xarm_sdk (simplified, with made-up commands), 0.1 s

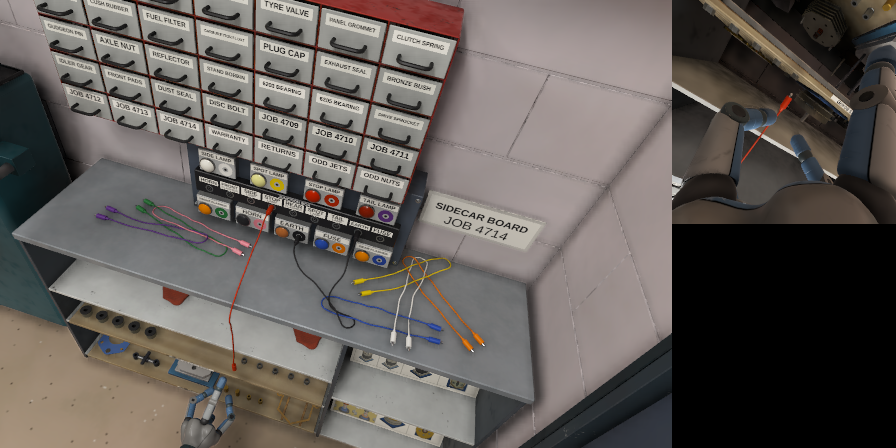R 575 88 365, 99 4 -10, -3 99 15, 34, tips 0 -27 157, 122 0 140, 0 27 157, -122 0 140. Base. Camera 128 -232 1644, 70 12 -70, 31 -94 14
arm.set_servo_cartesian([574.8, 87.7, 365.4, 123.4, 79.5, 125.5])
arm.set_gripper_position(181)
arm.move_thumb(0.0, -26.6, 157.5)
arm.move_index(121.9, 0.0, 140.2)
arm.move_middle(0.0, 26.6, 157.3)
arm.move_ring(-122.2, 0.0, 139.8)
base.move(0.0, 0.0, 0.0)

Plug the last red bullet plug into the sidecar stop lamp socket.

arm.set_servo_cartesian([579.7, 88.1, 363.4, 121.0, 79.8, 123.2])
arm.set_gripper_position(182)
arm.move_thumb(0.0, -26.9, 157.0)
arm.move_index(124.5, 0.0, 137.6)
arm.move_middle(0.0, 27.2, 156.9)
arm.move_ring(-124.1, 0.0, 138.3)
